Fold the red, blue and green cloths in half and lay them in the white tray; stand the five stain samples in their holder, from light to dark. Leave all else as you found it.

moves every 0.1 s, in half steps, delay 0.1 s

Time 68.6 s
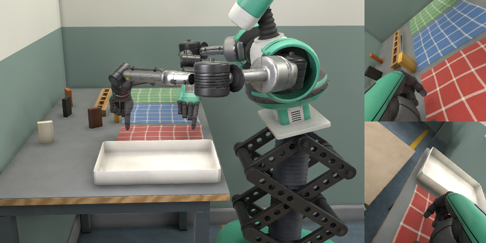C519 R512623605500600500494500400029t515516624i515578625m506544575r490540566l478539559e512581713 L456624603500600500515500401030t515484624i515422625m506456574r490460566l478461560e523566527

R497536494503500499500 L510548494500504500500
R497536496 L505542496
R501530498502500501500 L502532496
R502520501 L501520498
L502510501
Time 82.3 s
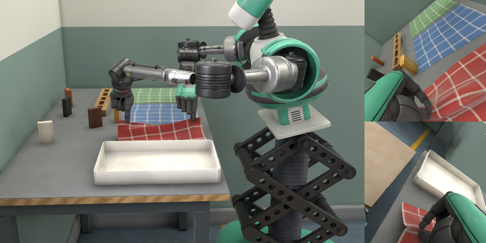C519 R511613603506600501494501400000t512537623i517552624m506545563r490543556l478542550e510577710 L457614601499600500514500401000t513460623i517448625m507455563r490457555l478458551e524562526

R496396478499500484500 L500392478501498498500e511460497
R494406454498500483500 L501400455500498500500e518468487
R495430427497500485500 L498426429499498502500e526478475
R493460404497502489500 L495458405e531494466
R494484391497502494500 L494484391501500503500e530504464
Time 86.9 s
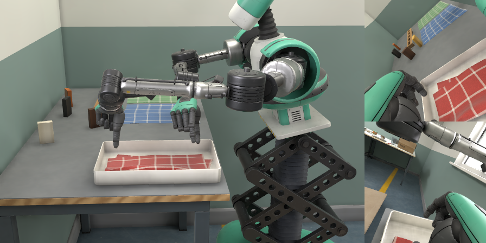C519 R510607541516589456477460411030t515515624i515578625m507544575r490541565l478539560e504580670 L456608539493599509514510401030t515485624i515423625m506457574r490460566l478461560e542566508

R498486612510496494500 L500486613499496502500e492486507
R499498614510496494500e505512599 L499500614498496504500
R499500614512496495500 L497500614497498505500
R498502616512496495500 L497502614496498503500
R496500615510496494500 L497498614496498503500e470486527
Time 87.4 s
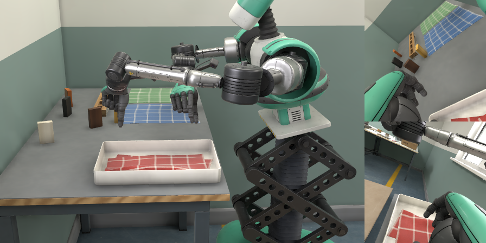C519 R510605572520591464478469408030t515515624i515578625m507544575r490541565l478539560e505581695 L455605571491599506517507402030t515485624i515423625m506457574r490460566l478461560e537564512

R499502614510496494500 L499500614498496504500e466484532
R499500614510496494500 L499500614497496505500e466484534
R499502614512496495500 L500502613e460486542
R496500615512496495500 L499500614496498503500e458484550
R499502614510496494500 L499500614496498503500e456482558
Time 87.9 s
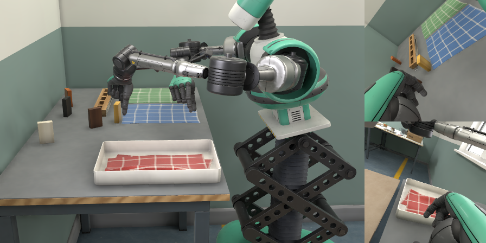C519 R510605598524593471479476405030t515515624i515578625m507544575r490541565l478539560e516580719 L455606597488599503519505402030t515485624i515423625m506457574r490460566l478461560e527560522

R499500614510496494500 L499498614497496505500e459480562
R499502614510496494500 L498500612497496505500e460480567
R496500615510496494500 L498498612497498505500e460480576
R496500615510494494500 L498500612496498503500e465482581
R498502616510494494500 L499500614496496503500e467484589
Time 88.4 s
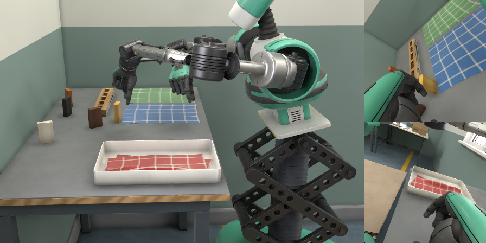C519 R510605628528594479480485403030t515515624i515578625m507544575r490541565l478539560e533578738 L455606626486599499521502402030t515485624i515423625m506457574r490460566l478461560e517555540

R499504614513496493500 L499502614495496504500e474484593
R497510614513496496500 L498506612e478494594
R500528608512496506500 L497526605501498498500e480512595
R502550600513496518500 L497552597503498490500
R503566585513498527500 L495568583504500484500
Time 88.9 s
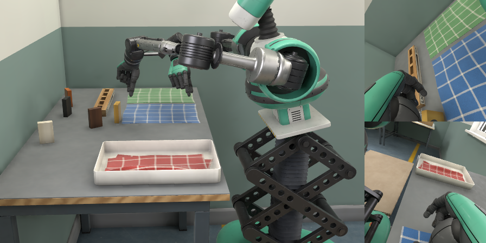C519 R510609656528595489483494402030t515515624i515578625m507544575r490541565l478539560e554574749 L454610654487599497523500403030t515485624i515423625m506457574r490460566l478461560e511556565

R505574568514498530500 L496576568505500482500e493578579
R506564548512498524500 L496566547506500485500e497576562
R504544531509498518500 L498548530504500488500e504560545
R501524516 L500526513
R500508504502500505500 L500510504
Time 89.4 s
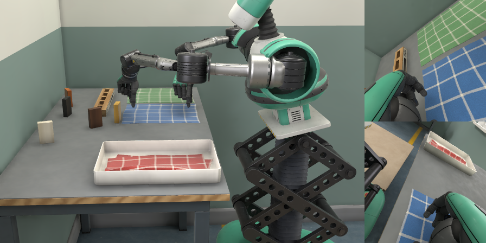C519 R509625671508600499485500401030t515515624i515578625m507544575r490541565l478539560e567570752 L454625668500600500523500403030t515485624i515423625m506457574r490460566l478461560e511571580

hold
R503498499500500500500
hold
hold
R494512503502498501500 L504512502500502500500
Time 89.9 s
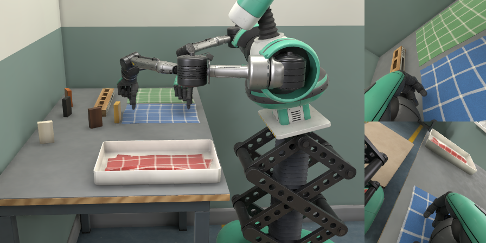C519 R510625671507600499485500401030t515515624i515578625m507544575r490541565l478539560e567570752 L454625668500600500523500403030t515485624i515423625m506457574r490460566l478461560e511571580

R491524504503498499500 L506524505
R492530503 L506534505500502500500
R495528502 L503532504
R499524502 L502526501
R502518501 L503518499
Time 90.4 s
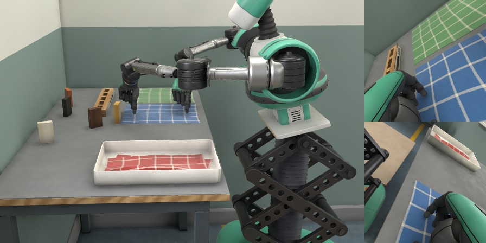C519 R508631672508600500486501401030t515515624i515578625m507544575r490541565l478539560e565571751 L455632669500600500522500402030t515485624i515423625m506457574r490460566l478461560e511575581

hold
R502508501
hold
hold
R499508502t500505500i500496500 L498508499t500495500i500505500
R497508501503498499500
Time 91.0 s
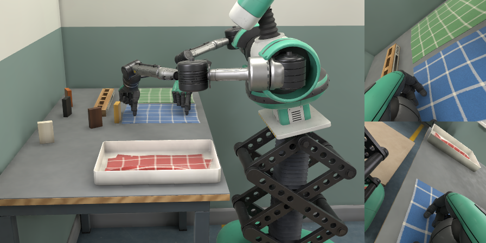C519 R508632671507600499486500401030t515515624i515577625m507544575r490541565l478539560e565571751 L455633669499600500522501402030t515484624i515422625m506457574r490460566l478461560e511576581

hold
Rt500505500i500495500
Rt500505500 Lt501492499i501508499
Lt502474494i503525494m500500497r500499498l501500498
Rt500505500i501500500 Lt504459486i505539486r500500497
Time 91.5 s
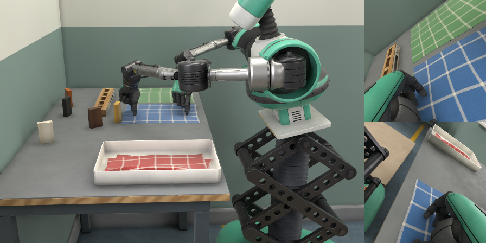C519 R508631671507600500487501401025t515520625i515576625m507544575r490541565l478539560e564572751 L455633669499600500522500402020t515479624i516431624m506457573r490460565l478461559e511576581

Rt500505500 Lt505457482i506537483m500500497r500500497l501500497
Rt500506499 Lt503473487i502522489m500500497r500500497
Rt499506499i499501500 L497500501t504478490i501518491m500500497r500500497l501500498
Lt506477489i503520490m500500497r500500497l500500498
Rt499504500 Lt508474487i504522488m500500497r500500497l500500498
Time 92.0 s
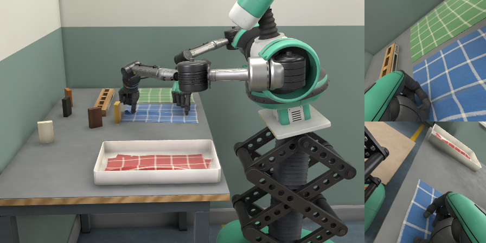C519 R508632671507600500487501401021t515524624i515577625m507544575r490541565l478539560e564572751 L455634669500600500522500402000t511456619i518451620m506457568r490460561l479460555e511576581

Lt508473485i504524486m500500497l500500498
Rt500504500 Lt509471484i505525485m500500497r500499497l500499498
Rt500505500 Lt510471483i505525484l500499498
Lt510479488i503515490m500499498l500499498
Rt500502499i500499500 Li503514491r500499499
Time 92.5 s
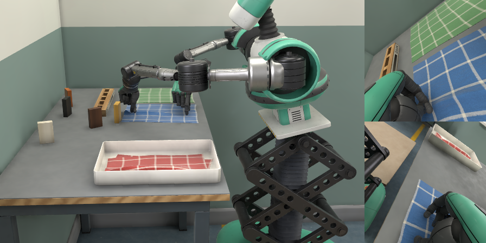C519 R508631672507600501487501401020t515525625i515578625m507544575r490541565l478539560e564572751 L455634669500600500522500402000t510446616i520462615m506456564r490459557l478459552e511576581

Rt501518494i501483497m500500498r500500499l501500499 Lt505513509i496482511m500501510r500501509l501502508
Rt503534487i504467491m500500497r500500497l501500497 Lt505516509i496482511
Rt505540480i506458483m500500497 Li497488507
R501504503t504527486i505470486m500500497r500500497l501500497 Lt506510505i498492504
Rt498481507i497513504m500499500r499500500l500500499 Lt507508504i499493503
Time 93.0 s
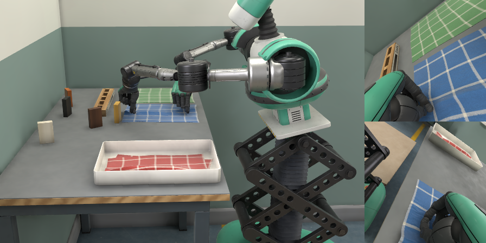C519 R508633671507600501487502401000t517549617i517557621m507544571r490541562l479539556e564572751 L455634669500600500522500402000t508450620i518458622m506457574r490460566l479461560e511576581

R500500500t499485507i498507504m500499503r500500504l500500503 L500500500t507505504i499494503
Rt499490506i499506504 Lt507503504
Rt499497503i499504503
Rt499499502i499502502 Lt508498500i500502499
Rt499501501i499500501 Lt510479491i504520489m500501498r500499498l500499498
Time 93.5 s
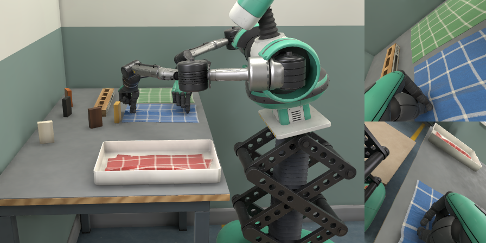C519 R508632672507600501487502401000t516541624i516558624m507543574r490541566l479539559e564572751 L455633669500600500522500402000t507451623i518456623m506455575r490460566l479461560e511576581

R498494499t499502501i500499501 L499492497t512471486i506526484m500500497r500500497l501500497
R497478501t499503501i500498501 L500474500t510477490i504519489m500500497r500500497l501500497
R500464500t499505500i500497500 L499462502t509484494i502512494m500500497r500500497l501500497
R503460499t500505500i500495500 L502460501t509488496i502508496m500500497r500500497
R503472499i501495500 L502472501t509489497i501507496r500500497l500500498
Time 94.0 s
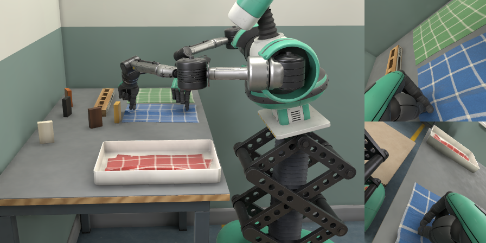C519 R508626671507600501487502401000t514544625i516556626m507543574r490541566l479539559e565571751 L455627669500600500522500402000t507449622i519459622m506453572r490460561l480461555e511573580

Ri501494499 Lt508506503i498490504m500500497r500500497l500500498
Rt500500499i500498499 Lt508508502m500502499r499499500l499499500
Ri500498499 Lm500503500r500499503l500499502
Lm500504501r500500504l500500504
Rt502518493i503482493m500500497r500500497l500500497 Lt508501500i500497501r500500503
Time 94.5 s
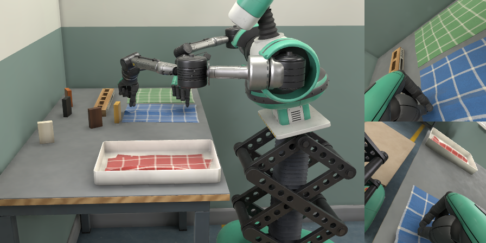C519 R508624671507600501487502401000t514542625i516555626m507543574r490541566l479539559e565570751 L455626669500600500522500402000t507452622i518457623m506456571r490459562l479460556e511573581

Rt501509497i501491497l501500497 Lt507500501m500501499r499500500l501500500
Rt501505498i501495498l501500498 Lt507503502i500493503r500500499l500500499
R500502500t501491500i500508501m500500501r499500501l500500501 L501502498t506515503i499481505m500500501r500500501l500500501
Rt501477500i499521500m500500502r499500502 Lt505527502i499474504m500500502r500500502
Rt500473500i498524500m500500503l500500502 Lt505529502i499471503m500500503r500500502l500500502
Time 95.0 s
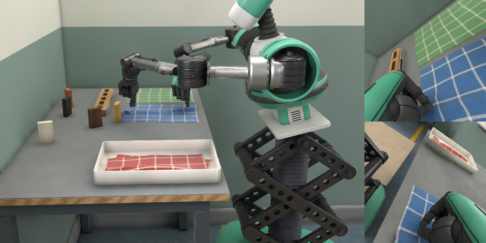C519 R508625672507600501487502401003t515534625i516562626m507543573r490540565l479539558e565570751 L455626669500600500522500402000t511464624i518443627m506457572r490460564l479461558e511573580

Rt500481499r500500502 Lt502520500i498478499r500500502
Rl500500501 Li498488499
Rt500498500i500501500 Lt501504500i499495499
hold
Li500500499
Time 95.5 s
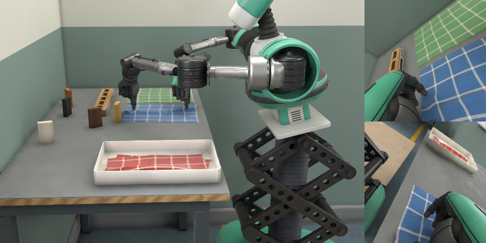C519 R508625671507600501487502401030t515516625i515578626m507543574r490540566l478539559e565570751 L455626669500600500522500402030t514484624i516422625m506456574r490460566l478461559e511573580

Lt501500500i499500499
hold
Li499500500
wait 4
R502510505 L502510510
R503522511 L502522517
R503530511 L502532517
R502530505 L500530509
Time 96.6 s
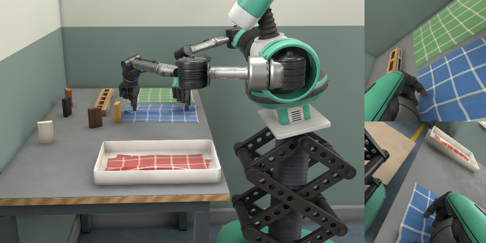C519 R508629673508600501487502401030t515516625i515578626m507543574r490540566l478539559e566570752 L455631672500600500522500402030t514484624i515422625m506456574r490460566l478461559e511575583

R502526501 L501526503
R500518500 L500518500
R500510500 L501510498
R500510500500500500500
Lt501500500
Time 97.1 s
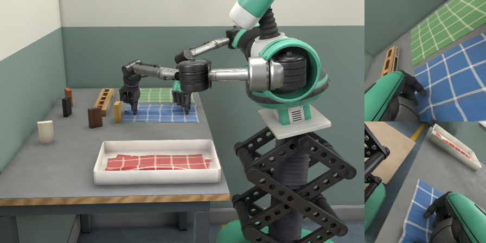C519 R508632673507600500487501401030t515515625i515576625m507543574r490540566l478539559e566571752 L455633672499600500522501403030t514484624i514422625m506457574r490460566l478461559e512577584

Ri500502500
Rt500504500i500498500 L498508499t501497500i500503500
Rt500506500i500495500 Lt501495500i501505500
R498508504
Rt500502500 L496508498
Rt501509499i501492499r500500499 Lt501500500
Rt502526494i503475494m500500497r500500497l500501498 Lt501491499i501508499
Rt504541486i506461485l501500497 Lt502474494i503525494m500500498r500500498l501500498
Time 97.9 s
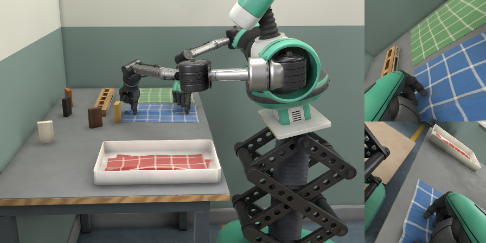C519 R508632673507600500487501401025t515519625i515575625m507543574r490540566l478539559e566571752 L455633672499600501522501402030t515484624i515422625m506456574r490460566l478461559e512577584

Rt504541482i507460481m500500497r500500497l501501497 L498508499498500499500t504459486i505539486m500500497r500500497
R498504499t503528486i504478488m500500497r500500497l501501498 Lt504456483i505536484m500500497r500500497l501500497
Ri504477488m500500497r500500497l501501498 Lt503472487i503522489m500500497r500500497
Rt503528486i504476487m500500497r500500497l500500498 Lm500500497r500500497l500500498
Rt504531484i505474485m500500497r500500497l500500498 Lt504471486i504524488m500500497r500500497l500500498
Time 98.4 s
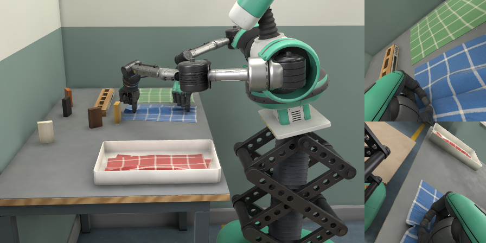C519 R508632673507600500487501401000t516538621i518552621m507543569r490540561l479540555e566571752 L455633672500600500522500402000t516461620i518447620m506456570r490460562l479460556e512577585

Ri505473484m500500497l500500498 Lt504470484i505526486m500500497r500500497l500499498
Rt504533483i506471483m500500497r500501497l500501498 Lt504468483i505528484m500500497r500499497l500499498
Rt504533482i506470482m500500497l500501498 Lt505467482i506529483m500500497l500499498
Rt504534481i506469481m500501498 Lt505466481m500500497r500499498l500499498
Rt505535481i507468481m500501498r500501499l500501499 Li507530482m500499498
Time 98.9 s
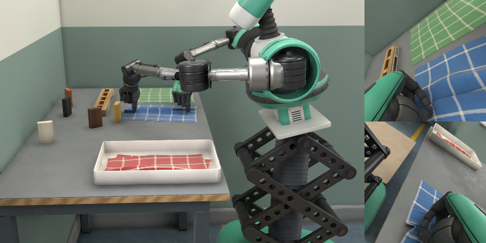C519 R508632673507600500487501401000t516539622i517552622m507544564r490541557l478541552e566571752 L455633672500600500522500402000t516461621i517447622m506456565r490459558l478459552e512577585

Rm500501499 Lt505465480i507531481m500499498r500499499l500499499
Rt505536480i507468480r500502499
Rt505538479i507467479 Lr499499499
Lt505464480r499499499
R498504504t505536481i507469481 L498506499t504467482i506529483
R498490504t503529486i505474486m500501499 L498492499t503473488i504523489r500499499
R496474503t502522491i504481491 L496476498t502480492i503517493
